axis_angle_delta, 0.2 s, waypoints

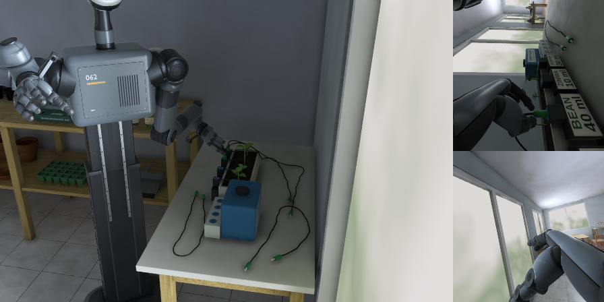R 505 -208 637, 72 51 -47, 69 -58 44, 96, tips 17 -13 122, 29 106 123, 6 107 125, -18 107 121. L -87 500 132, 45 68 -58, -89 34 -28, 2, tips 17 -33 123, 25 -60 124, 6 -44 70, -13 -41 62. Base. Camera 1576 -243 997, -82 37 -43, 41 91 1

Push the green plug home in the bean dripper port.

right position: 0.0 0.1 0.0
left position: -0.2 -0.3 0.0; rotation: -0.83 0.42 0.37 4.7; gripper: 1.6; thumb: 0.0 1.0 0.0; index: 0.1 -0.8 0.0; middle: 0.0 0.0 0.5; ring: 0.0 0.1 0.4
base: 0.0 0.0 0.0
